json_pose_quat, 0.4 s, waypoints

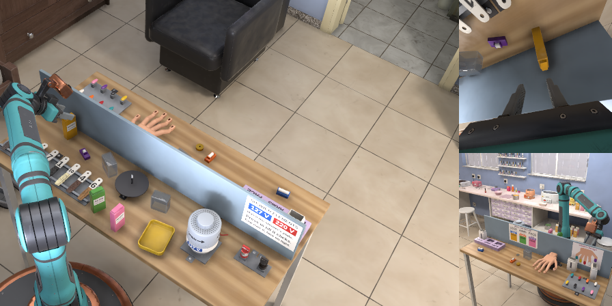R 465 306 159, 70 -16 -69, 22 98 -1, 44. Base. Camera -483 -758 1583, 61 27 -75, 53 -84 13
{"arm": {"position": [0.465, 0.306, 0.159], "rotation": [0.388, 0.101, 0.915, -0.046], "gripper": 0.044}, "base": [0.000, 0.000, 0.000]}

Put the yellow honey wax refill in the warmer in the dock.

{"arm": {"position": [0.469, 0.334, 0.135], "rotation": [0.389, 0.081, 0.917, -0.038]}}
